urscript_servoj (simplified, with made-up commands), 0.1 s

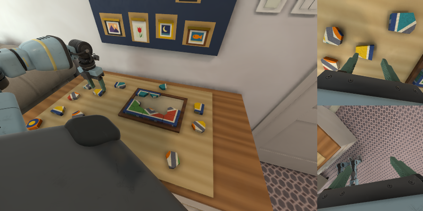R joints 39 122 12 107 126 -97 21, 376 -446 333, 0 0 -100, 0 -100 0, 110. L joints 100 96 -77 84 -86 81 11, 368 677 61, 1 -1 -100, 39 -92 1, 65. Torso joints 332. Base. Head 43 46. Camera 197 55 474, 51 48 -71, 68 -73 0
right: servoj([0.6803, 2.1256, 0.2036, 1.8734, 2.2003, -1.6882, 0.3654])
right: rq_move(0)
left: servoj([1.7486, 1.6738, -1.3403, 1.4672, -1.5094, 1.4184, 0.1946])
left: rq_move(104)
set_torso([0.332])
set_base([0.000, 0.000, 0.0000])
set_head([0.7490, 0.7961])

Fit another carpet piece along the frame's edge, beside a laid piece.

left: servoj([1.7317, 1.6689, -1.3463, 1.4188, -1.5110, 1.3954, 0.2369])
